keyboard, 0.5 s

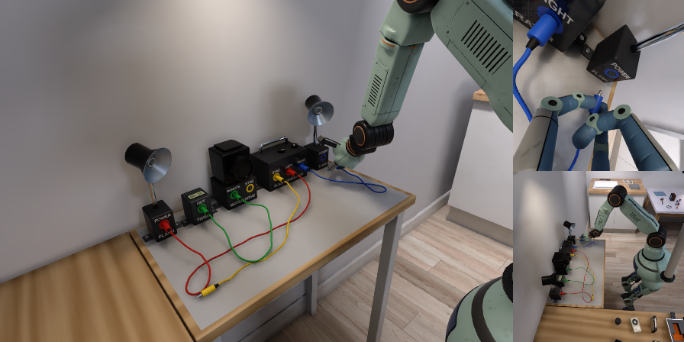R 230 452 906, -16 67 72, 78 -36 51, 14, tips 0 -12 138, -18 -11 96, -6 11 150. Base. Camera 494, -3 46 89, 100 6 0

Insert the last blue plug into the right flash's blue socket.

> d3 f21 s10 k1 q2 l1 x14
